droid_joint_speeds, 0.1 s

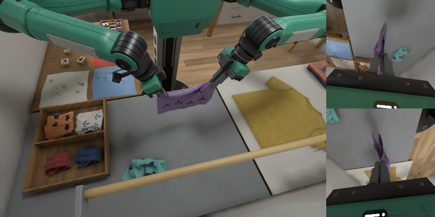R joints 108 59 -105 118 -68 65 -35, 503 -194 282, 1 42 -91, -100 1 0, 2. L joints 89 34 -83 114 -83 72 -10, 500 6 284, 0 -43 -90, 100 1 0, 10. Torso joints 651. Base. Camera 826 -283 719, -50 15 -85, 24 97 3

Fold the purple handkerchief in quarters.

[-0.15, -0.01, -0.08, 0.23, -0.27, -0.22, 0.23, 1.00, -0.15, 0.17, -0.09, 0.27, -0.20, -0.12, 0.08, 0.99, 0.000, 0.000, 0.000, 0.00]
